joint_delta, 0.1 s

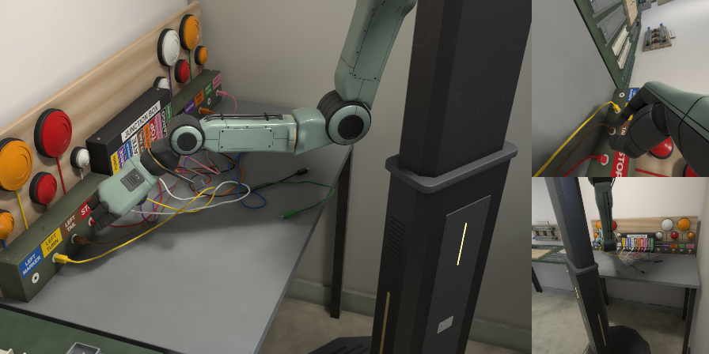R joints -70 8 89 6 -44 -61, 297 578 98, 58 28 -77, -42 91 1, 10, tips 20 35 148, 21 77 150, 8 51 88, -13 48 79. Torso joints 827. Base. Camera -790 863 880, 71 -45 -54, -54 -84 -1

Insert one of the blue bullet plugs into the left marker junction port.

R528453557459491545501t500500501i500500500m499501501r500500500 B500500500
